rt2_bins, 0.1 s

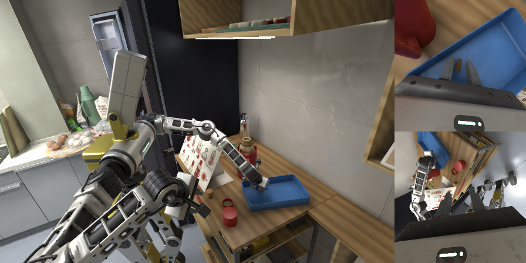R 343 -240 1167, 21 55 -81, -29 -76 -59, 42. L 611 157 859, 35 48 -81, 81 -58 0, 28. Base. Camera 453 -672 1630, -16 88 -46, 99 11 -12

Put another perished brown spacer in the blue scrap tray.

0 128 128 128 128 128 128 159 128 128 135 128 128 128 191 128 128 128
